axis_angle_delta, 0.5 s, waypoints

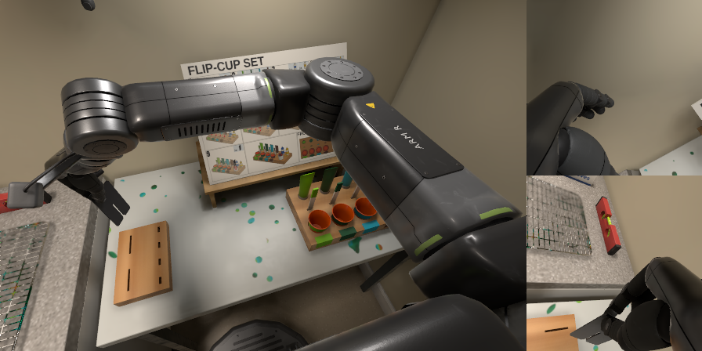R 399 195 254, 4 5 -100, 58 82 6, 0, tips 15 41 124, 16 53 125, 6 44 64, -10 41 57, -22 41 52. L 582 95 513, 0 0 -100, -100 0 0, 96, tips 15 12 123, 21 -106 124, 4 -106 125, -13 -107 122, -28 -104 102. Base. Head -17 50. Camera 71 -20 618, 61 -19 -77, -29 -96 0

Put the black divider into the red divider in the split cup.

right position: -1.0 -11.8 0.8; rotation: 0.01 -0.01 -1.00 23.4; thumb: 0.1 1.1 -0.4; index: 0.2 -1.1 -0.4; middle: 0.0 0.1 -0.2; ring: -0.1 0.0 -0.1; little: 0.0 0.0 0.0
left position: 0.0 -0.2 0.0; rotation: 0.99 0.07 -0.13 0.1
base: 0.0 0.0 0.0
head: 0.0 -0.1
